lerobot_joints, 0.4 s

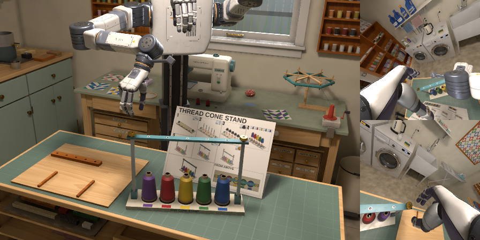R joints 81 41 -84 94 46 -95 97, 630 -253 365, 0 0 -100, 70 -71 0, 40, tips 16 20 124, 24 74 126, 6 74 125, -10 40 66, -21 39 60. L joints 111 2 -77 78 72 -98 73, 558 -96 635, 0 0 -100, -100 0 0, 96, tips 15 12 123, 21 -106 124, 4 -106 125, -13 -107 122, -28 -104 102. Torso joints 926. Base. Camera 1805 -304 840, -90 16 -40, 17 99 2
{"right_j1.pos": 80.5, "right_j2.pos": 40.7, "right_j3.pos": -84.4, "right_j4.pos": 93.9, "right_j5.pos": 46.1, "right_j6.pos": -94.9, "right_j7.pos": 96.7, "right_grip.pos": 41, "right_thumb_x.pos": 15.7, "right_thumb_y.pos": 19.7, "right_thumb_z.pos": 124.2, "right_index_x.pos": 23.8, "right_index_y.pos": 74.3, "right_index_z.pos": 125.7, "right_middle_x.pos": 6.3, "right_middle_y.pos": 74.0, "right_middle_z.pos": 125.5, "right_ring_x.pos": -9.6, "right_ring_y.pos": 40.2, "right_ring_z.pos": 66.2, "right_little_x.pos": -21.4, "right_little_y.pos": 39.3, "right_little_z.pos": 59.7, "left_j1.pos": 110.9, "left_j2.pos": 1.9, "left_j3.pos": -77.2, "left_j4.pos": 77.8, "left_j5.pos": 71.5, "left_j6.pos": -98.0, "left_j7.pos": 72.8, "left_grip.pos": 100, "left_thumb_x.pos": 15.1, "left_thumb_y.pos": 12.0, "left_thumb_z.pos": 123.1, "left_index_x.pos": 21.1, "left_index_y.pos": -105.7, "left_index_z.pos": 124.2, "left_middle_x.pos": 4.0, "left_middle_y.pos": -106.2, "left_middle_z.pos": 125.3, "left_ring_x.pos": -12.5, "left_ring_y.pos": -106.9, "left_ring_z.pos": 121.6, "left_little_x.pos": -28.1, "left_little_y.pos": -104.4, "left_little_z.pos": 102.2, "t1.pos": 925.9, "forward.pos": 0.0, "left.pos": 0.0, "turn_left.pos": 0.0}

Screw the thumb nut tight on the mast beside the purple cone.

{"done": true}
